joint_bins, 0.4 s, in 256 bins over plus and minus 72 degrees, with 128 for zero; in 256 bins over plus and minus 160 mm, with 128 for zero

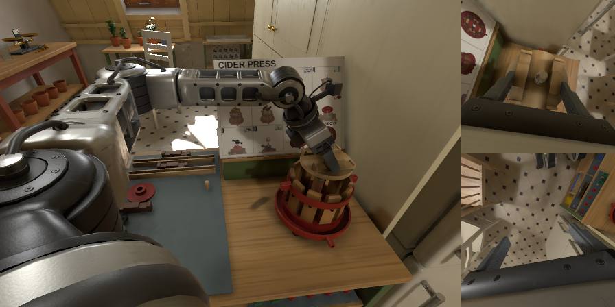R joints -16 133 37 102 -46 94 -146, 369 -283 429, 0 0 -100, 0 100 0, 110. L joints 84 66 -85 105 -99 55 11, 530 259 222, 51 -30 -81, -51 -86 0, 83. Torso joints 429. Base. Head 52 37. Camera 94 68 537, 50 63 -60, 78 -62 0

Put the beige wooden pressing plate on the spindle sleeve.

128 128 128 128 128 128 128 255 119 127 125 127 121 118 129 170 128 128 128 128 128 128
